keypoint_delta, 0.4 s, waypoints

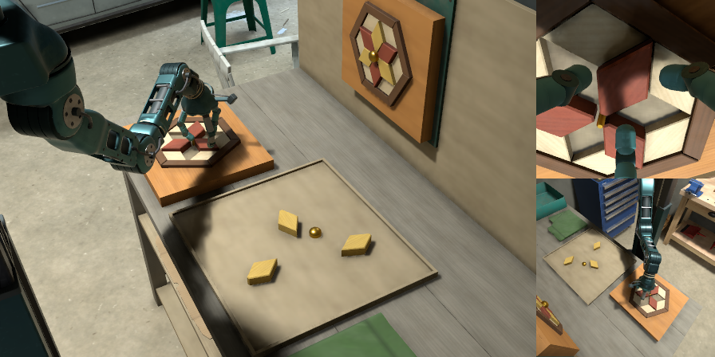R -236 1022 1498, 1 100 2, -56 3 -83, 60, tips 0 -38 152, 33 19 152, -33 19 152. Base. Camera 1098, -4 62 78, 100 6 0

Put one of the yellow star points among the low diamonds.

R559484418528501476474500519t500501500i500500500m500500500 B500500500
